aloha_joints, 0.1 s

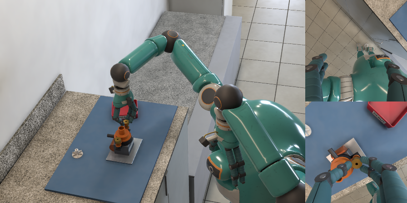R joints 58 109 -35 117 111 -90 -168, 352 -410 1052, 1 0 -100, -94 -33 -1, 17, tips 0 -18 146, 12 17 146, -12 16 146. L joints 138 75 -60 110 -36 115 -5, 247 177 1300, 0 0 -100, 0 -100 0, 126, tips 0 75 145, 12 -74 147, -12 -74 147. Torso joints 466. Base. Camera 763 991 2288, -28 -73 -62, -91 40 -6
[2.408, 1.303, -1.043, 1.925, -0.626, 2.016, -0.087, 1.00, 0.000, 0.075, 0.145, 0.012, -0.074, 0.147, -0.012, -0.074, 0.147, 1.014, 1.901, -0.604, 2.047, 1.930, -1.579, -2.927, 0.14, 0.000, -0.018, 0.146, 0.012, 0.017, 0.146, -0.012, 0.016, 0.146, 0.466, 0.000, 0.000, 0.000]

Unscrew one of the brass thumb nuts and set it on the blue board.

[2.407, 1.303, -1.043, 1.926, -0.627, 2.015, -0.087, 1.00, 0.000, 0.075, 0.145, 0.012, -0.074, 0.147, -0.012, -0.074, 0.147, 1.025, 1.900, -0.588, 2.036, 1.939, -1.608, -2.536, 0.18, 0.000, -0.021, 0.145, 0.012, 0.021, 0.146, -0.012, 0.019, 0.146, 0.466, 0.000, 0.000, 0.000]
